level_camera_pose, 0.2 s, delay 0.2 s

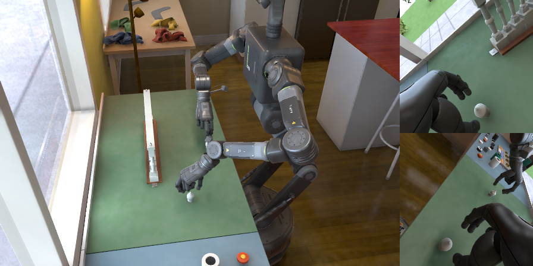R 36 987 1364, 0 100 0, 10 0 -100, 45, tips 15 16 124, 24 77 125, 6 77 125, -10 40 66, -21 39 59. L -39 1021 1015, 0 100 0, 99 0 15, 45, tips 15 -17 125, 24 -77 125, 7 -77 125, -10 -40 66, -21 -39 60. Base. Camera 1893, 0 59 80, 100 0 0
R509747591500600500510500400045t500500500i500500500m500500500r500500500l500500500 L490755504500600500599500515045t500500500i500500500m500500500r500500500l500500500 B500500500

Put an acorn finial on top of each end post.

R510755589500600500515500401046 Lr500499499
